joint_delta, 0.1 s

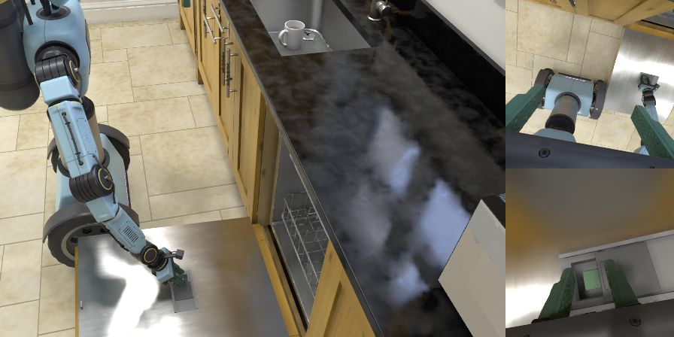R joints 12 53 -74 48 -136 -9 36, 295 -539 38, 52 -1 -85, 0 -100 1, 39. L joints 141 -16 -120 35 -28 109 -132, 416 -69 836, 0 0 -100, 0 -100 0, 110. Torso joints 16. Camera 220 -1537 1504, 21 69 -69, 97 -25 5

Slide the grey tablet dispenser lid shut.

R439495617556514552414499
